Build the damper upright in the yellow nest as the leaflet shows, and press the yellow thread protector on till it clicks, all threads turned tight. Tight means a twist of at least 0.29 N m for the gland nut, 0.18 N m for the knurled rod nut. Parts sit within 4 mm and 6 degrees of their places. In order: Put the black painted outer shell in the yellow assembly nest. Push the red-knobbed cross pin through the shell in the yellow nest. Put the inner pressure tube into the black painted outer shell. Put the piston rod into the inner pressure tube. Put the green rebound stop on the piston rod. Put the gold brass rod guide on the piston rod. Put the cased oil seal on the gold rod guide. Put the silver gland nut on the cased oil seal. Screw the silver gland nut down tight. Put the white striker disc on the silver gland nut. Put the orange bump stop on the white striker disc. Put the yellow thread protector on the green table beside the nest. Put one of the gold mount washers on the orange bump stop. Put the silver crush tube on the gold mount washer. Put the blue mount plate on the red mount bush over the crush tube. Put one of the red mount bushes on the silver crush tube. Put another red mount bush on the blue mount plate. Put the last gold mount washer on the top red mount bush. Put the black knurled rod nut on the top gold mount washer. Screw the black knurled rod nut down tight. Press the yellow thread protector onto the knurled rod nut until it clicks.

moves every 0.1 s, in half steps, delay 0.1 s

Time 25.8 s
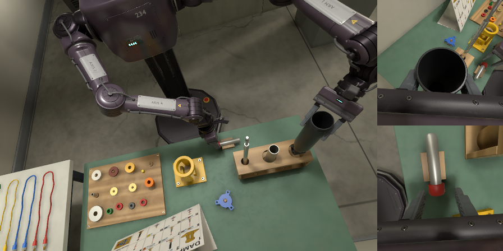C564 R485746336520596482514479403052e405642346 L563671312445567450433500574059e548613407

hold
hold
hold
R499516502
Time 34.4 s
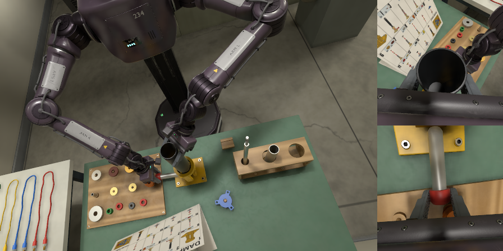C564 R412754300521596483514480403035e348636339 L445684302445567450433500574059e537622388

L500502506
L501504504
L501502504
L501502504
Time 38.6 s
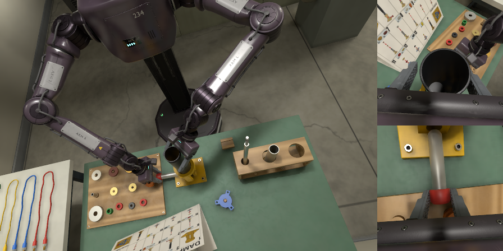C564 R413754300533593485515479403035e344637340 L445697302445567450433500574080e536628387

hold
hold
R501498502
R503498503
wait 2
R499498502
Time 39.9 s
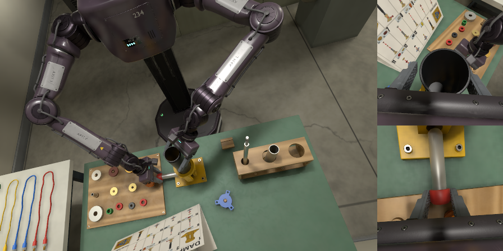C564 R414756300533593485515479403035e345638340 L445697302445567450433500574080e536628387

hold
hold
R501498502501500498500
R513498504503498490500
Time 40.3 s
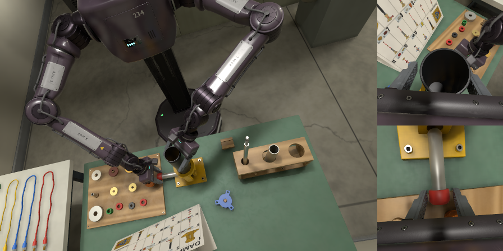C564 R414756300533593485515479403045e345638340 L445697302445567450433500574080e536628387

R527498506504496480500
R531500507502496478500
R527500506502496478500
R527500506502496480500
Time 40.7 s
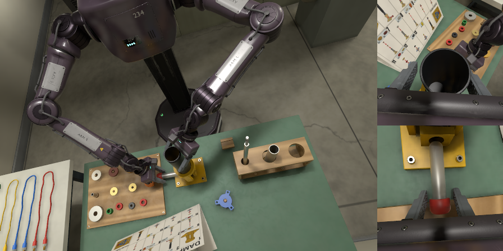C564 R418756301542590487515480403045e344640341 L445697302445567450433500574080e536628387

R526500505503496482500
R515500504501496488500
hold
hold
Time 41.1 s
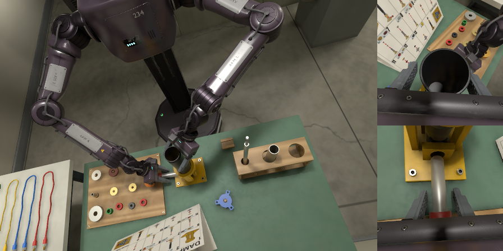C564 R424756301555583491515479403045e344644342 L445697302445567450433500574080e536628387

R499498502500502500460
R499498502500500500460
R499498502500500500460
R501498502500500500461
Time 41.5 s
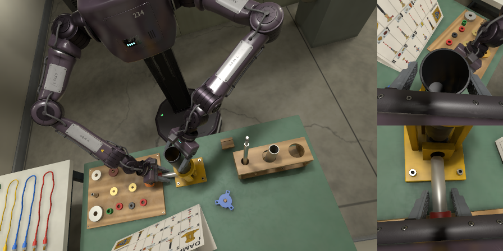C564 R424756301555583490515479403032e344644343 L445697302445567450433500574080e536628387

hold
hold
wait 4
R501492502501500496500 L521494521
R503488503502498494500 L545490540498500499486
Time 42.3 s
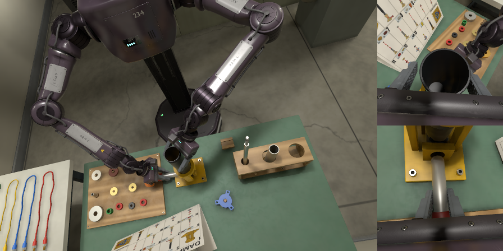C564 R424756301556583491515479403024e344644342 L446697302445567450433500574080e536628387

R508488502 L568486555
R512490503499500498500 L582486561500502500500
R517492505 L594488556
R524494505 L599490547500504500500
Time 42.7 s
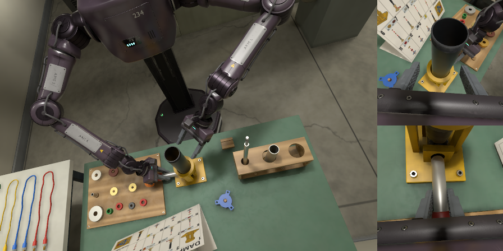C564 R424755301557582491515480403024e343644343 L459695312445567450433501574072e546626401

R531494507 L602492542500504500500
R538494507 L605494540502504501500
R543494508 L605494540502504501500
R545492509 L605494538500504500500
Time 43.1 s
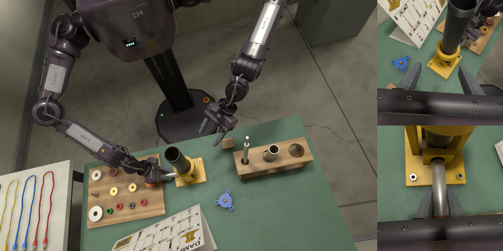C564 R426756302557582491514480403024e344644342 L483693322444567452435500576066e553624420

R549492512500498492500 L608498531500504500500
R549492512 L609502521500504500500
R543494510502498492500 L609506506500504500500e499490510
R541494510500498492500 L608510493
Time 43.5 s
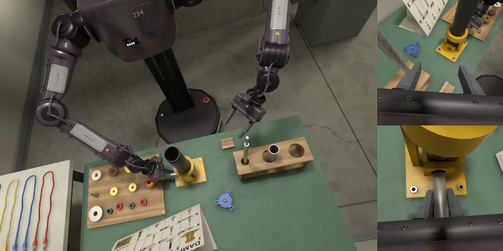C564 R432755302558581491514479403024e347645342 L507693328443567453437501578066e554623434

R533494507 L606514478
L602520469
L598520463
L590520463
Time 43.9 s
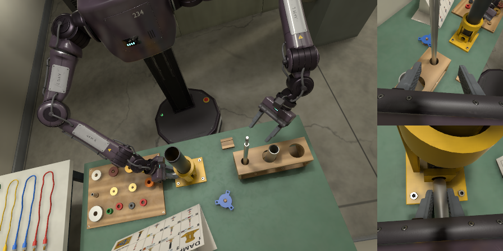C564 R434755303559581492515479403024e349646341 L530696322442567454438500578066e554622429

L566520467
L536518469
L506518473
R519494505500498494522 L487516480
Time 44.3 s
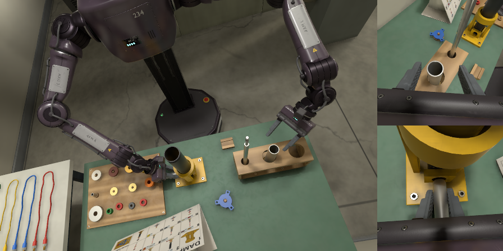C564 R434755303559581492515479403024e349646341 L542701314442567454438500578066e552623416

L486508490
L497502497
hold
hold
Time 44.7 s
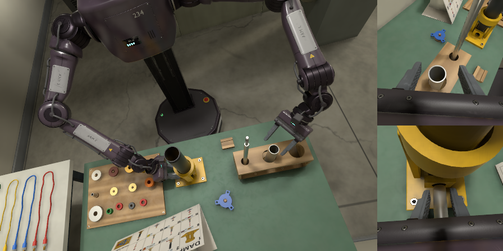C564 R437754303561579492515479403042e349646341 L540703312442567454437500578066e551625413

hold
R491500502
R479500500
R470498498499502502500
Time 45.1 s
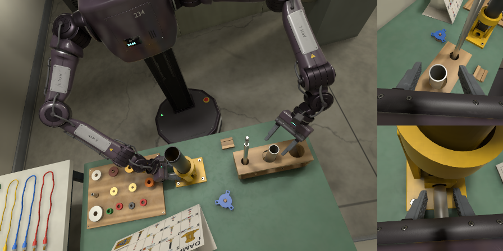C564 R436755303561579492515479403046e349647342 L540703312442567453437500578066e551625413

R466498496
R468498497499500502500
R470500498501500504500
R474502497
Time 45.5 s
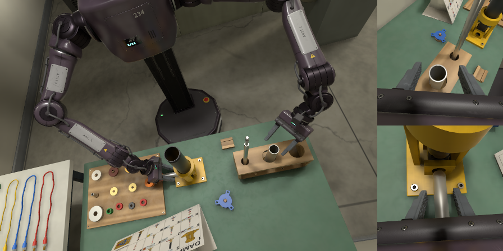C564 R429755302559580492514479403046e345645342 L540703312442567453438500578066e551625413

R484502498499500502500
hold
R498498501
hold
hold
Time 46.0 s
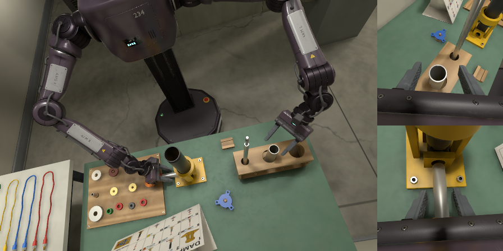C564 R427755302558581492515479403046e344645343 L540703312442567454438500578066e551625413

hold
R498498501
R496498501 L496498501
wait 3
R490502499499502504500
R482506497498502508460
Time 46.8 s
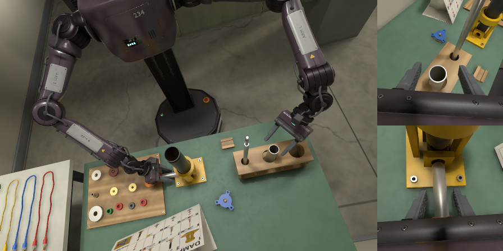C564 R426755302558581492515479403046e344645343 L540703312442567454437500578066e551625413

R486504498499500504460
R494502500499500502460
R498500501500500500460
R499498502500500500472
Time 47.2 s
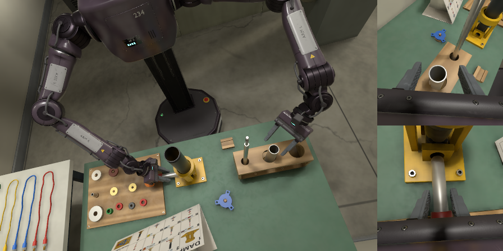C564 R424756301555583490515479403028e344644343 L540703312442567454438500578066e551625413

hold
hold
R498494501501500498500
R495492503502500494500
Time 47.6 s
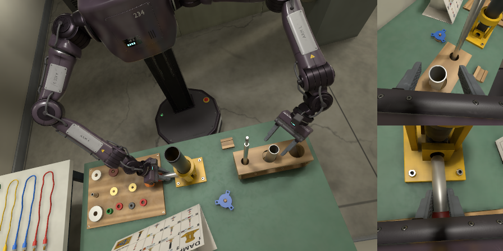C564 R424756301555583490515479403024e344644342 L540703312442567454438500578066e551625413

R494488500500498494500
R493488502500498494500 L497496503
hold
R498494501
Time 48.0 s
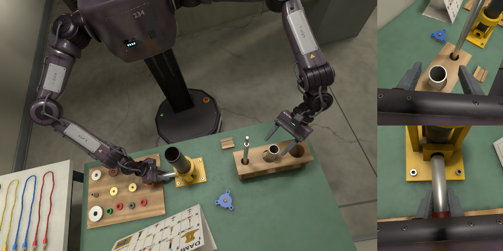C564 R423755301558581491515479403024e342644343 L540703312442567454438500578066e551625413

hold
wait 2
R499496502
R501496502
R506496502
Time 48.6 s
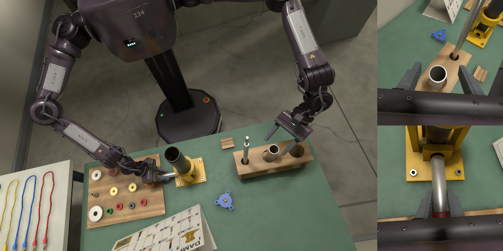C564 R423755301558581491515479403024e342644343 L540703312442567454438500578066e551625413

R508498502
R507498504
R507496504
R510496503
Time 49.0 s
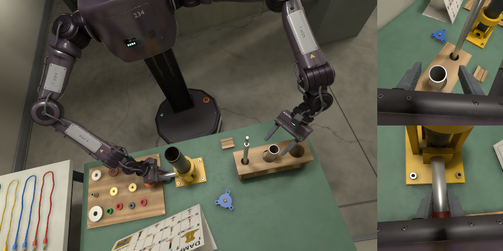C564 R425755301558581492515479403024e343644343 L540703312442567454438500578066e551625413

R510496503
R510496503
R509496505
R509496505
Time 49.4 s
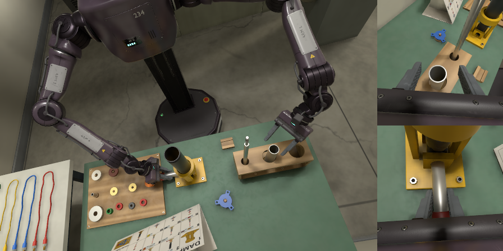C564 R427755302558581492515479403024e344645343 L540703312442567454438500578066e551625413

R510496503
R510496503
R509496505
R509496505
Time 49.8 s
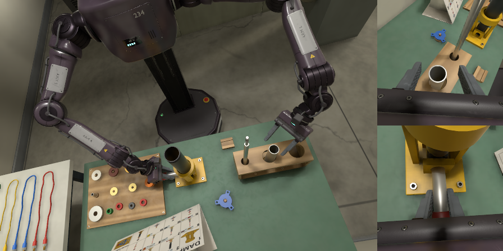C564 R430755302558581492515479403024e346645342 L540703312442567454438500578066e551625413

R510494503501500498500
R510494503
R509496505
R509496505499500496500
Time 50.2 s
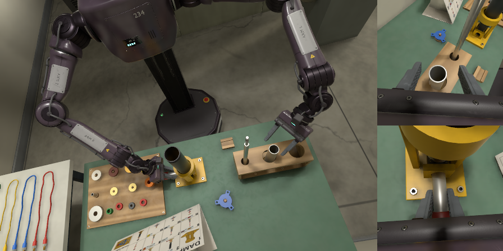C564 R432755302558581492515480403024e347646342 L540703312442567454438500578066e551625413

R509496505
R510494503
R510494503
R505494504
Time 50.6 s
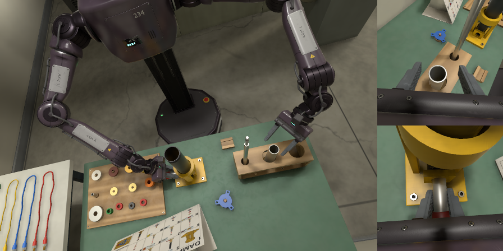C564 R435755303559580491514479403024e348646342 L540703312442567454438500578066e551625413

hold
hold
R499498502501500498522
hold
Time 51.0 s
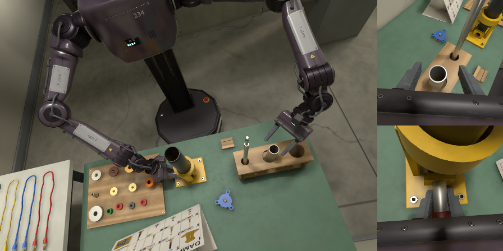C564 R436755303559580491514479403024e349646342 L540703312442567454438500578066e551625413

hold
R496496501
hold
hold
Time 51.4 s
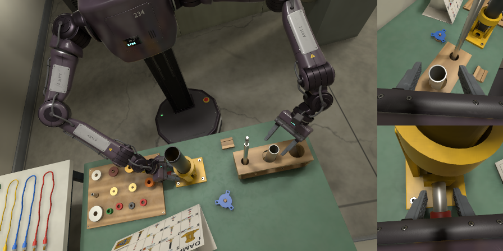C564 R436754303560580491514479403046e349646342 L540703312442567453437500578066e551625413

R493500502
R481500501
R470498498
R466498496499498502500
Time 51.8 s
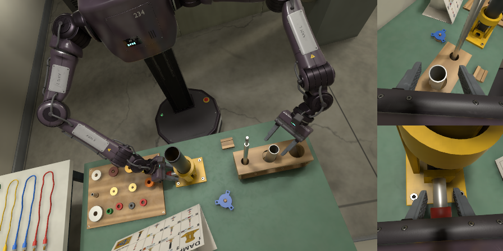C564 R433755303560580491514479403046e348646342 L540703312442567454438500578066e551625413

R466500496499498504500
R470502498499500504500
R475502499499502504500
R484500499
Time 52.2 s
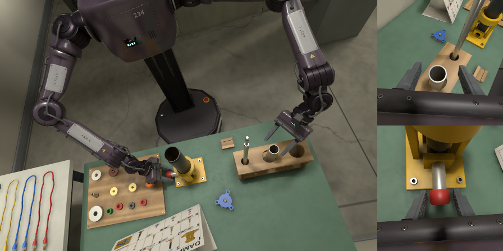C564 R427755302558581491515479403046e344645343 L540703312442567454438500578066e551625413

hold
hold
R499500502500500500460
R499500502500500500460
R498498501500500500460
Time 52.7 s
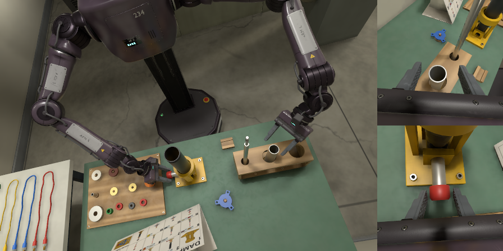C564 R425755302557582491515479403046e344644343 L540703312442567454438500578066e551625413

R498498501500500500460
R498498501500500500490
R498498501500500500490
R499498502500500500490
R503494503
R510492503
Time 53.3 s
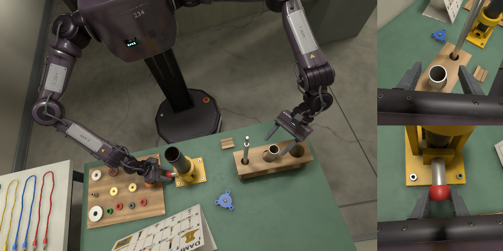C564 R425755302557582491515479403035e344644343 L540703312442567454438500578066e551625413

R515492504501498498500
R517494505500498494500
R523494507502498486500
R527494506504496478500
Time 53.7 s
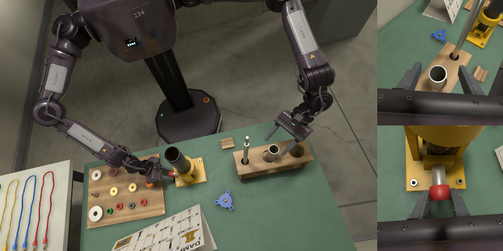C564 R428755302557582491515480403035e345645342 L540703312442567454438500578066e551625413

R529494506503494476500
R527494508502496478500
R523494507
R519496505500498494511
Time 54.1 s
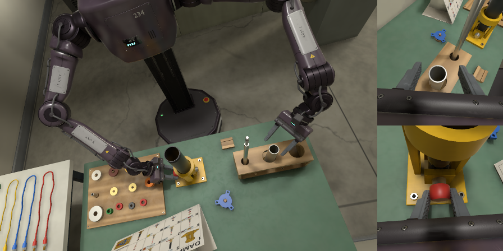C564 R434754303568573495515480403035e346649344 L540703312442567454437500578066e551625413

R511496505
R503496503
R501496502500500500500
hold
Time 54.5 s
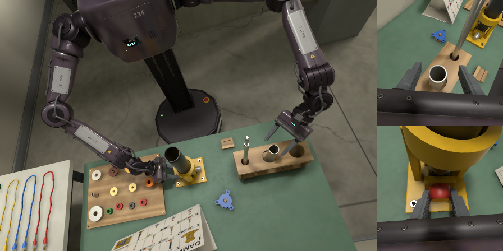C564 R438754303571570496515479403035e348651344 L540703312442567454438500578066e551625413

R495500503
hold
hold
hold
hold
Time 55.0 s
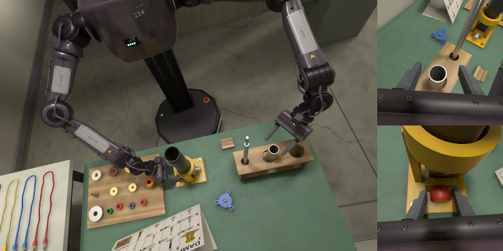C564 R438754304571571496515479403046e348650344 L540703312442567454437500578066e551625413

hold
L498512499500500500485
L497528497
L497530497
L498524499
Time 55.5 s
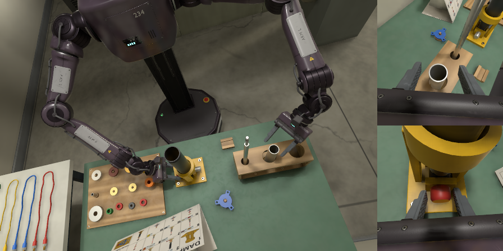C564 R438754304571571496515479403046e348650344 L540706311442567454438500578066e550626412

L498520501
L498516501
L498508501
hold
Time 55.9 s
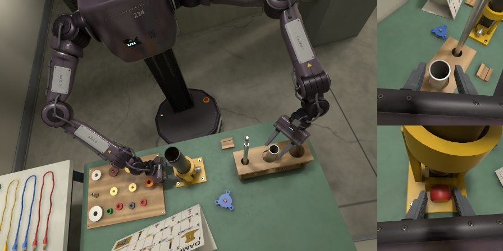C564 R438754304571571496515479403046e348650344 L540711311442567454438500578051e549629410

hold
L498496501500500500460
L498498501500500500460
L498498501500500500460
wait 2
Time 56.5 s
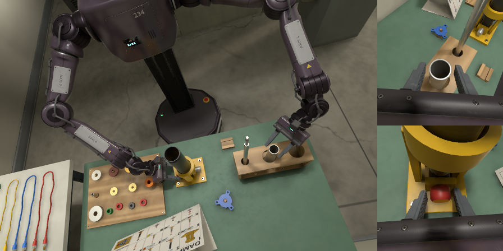C564 R438754304571571496515479403046e348650344 L540712311442567454438500578051e549629410

L497498503500500500463
hold
hold
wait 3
R485476502 L493476502
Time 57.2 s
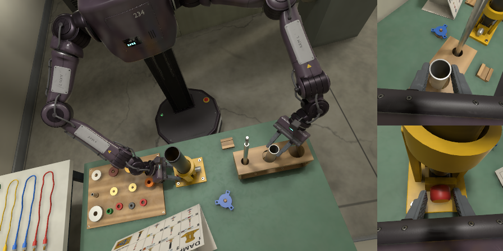C564 R438754304571571496515479403046e348650344 L540712311442567454438500578038e549629410

R472452502 L489454501
R460432507e454452499 L490428497
R454428514e446446507 L491420502
R463442512e458460509 L493426502
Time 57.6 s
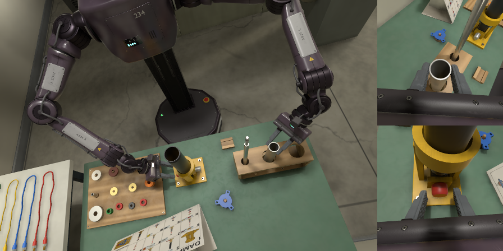C564 R433745304571571496515479403046e340643344 L539704311442568454437499578038e550625412

R471462513501500498494 L495442503
R467466505502502499500 L500466500
R453468497502508499500
R436478477505516497500
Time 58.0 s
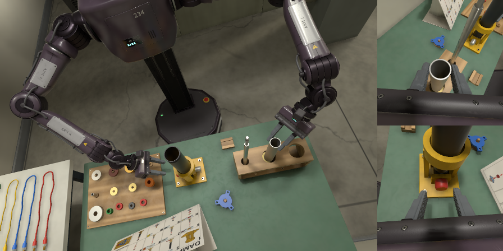C564 R424734306571570495513480403043e330636347 L538692311442567454437500578038e551621415

R422490459505524495500
R413496446505528495500
R408500444508530494500
R408500443508532494500
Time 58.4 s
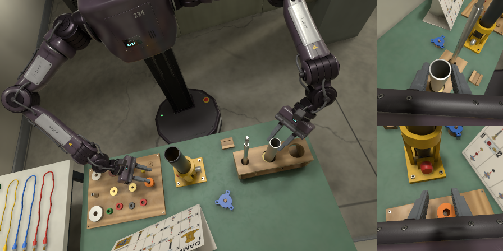C564 R407732296571569484494484401040e322634353 L538692311442567454438500578038e551621415

R408500443507532496500
R410498443507530496500
R408498443507530496500
R408500443505530495500
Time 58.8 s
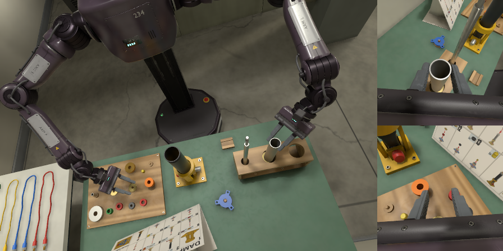C564 R387732284568568472470491405040e317635358 L538692311442567454438500578038e551621415

R410502443505530495500
R410512445507530496500
R411522448507530496500
R422536453505522495500
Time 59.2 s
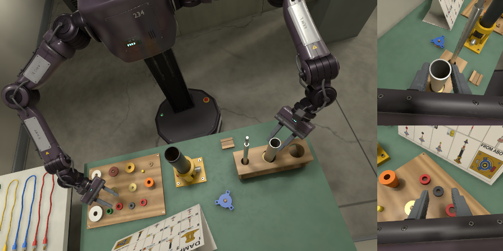C564 R367734271563567461449497414040e316637359 L538692311442567454438500578038e551621415

R432546460502512499500
R450544471500508500500
R468532480
R483516493500502500500
